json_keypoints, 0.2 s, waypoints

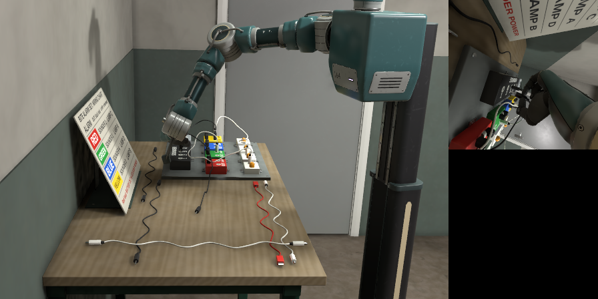R 444 -446 84, -66 -57 -49, 65 -76 0, 0, tips 18 35 106, 19 56 108, 6 44 66, -10 42 59, -22 41 53. Base. Camera 774 1261 591, -26 -92 -29, -97 26 3
{"arm": {"points": [523.4, -377.9, 143.3, 437.6, -438.4, 84.2, 451.0, -453.8, 84.2], "thumb": [17.9, 34.8, 106.3], "index": [19.0, 56.5, 108.0], "middle": [6.3, 43.9, 66.0], "ring": [-9.7, 41.9, 58.5], "little": [-21.8, 40.7, 53.3]}, "base": [0.0, 0.0, 0.000]}

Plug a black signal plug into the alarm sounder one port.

{"arm": {"points": [523.4, -377.7, 143.2, 437.8, -438.4, 84.1, 450.9, -453.5, 84.1], "thumb": [18.0, 37.0, 105.3], "index": [19.5, 53.4, 106.1], "middle": [6.3, 43.9, 66.2], "ring": [-9.9, 42.1, 58.1], "little": [-21.6, 40.8, 53.4]}}
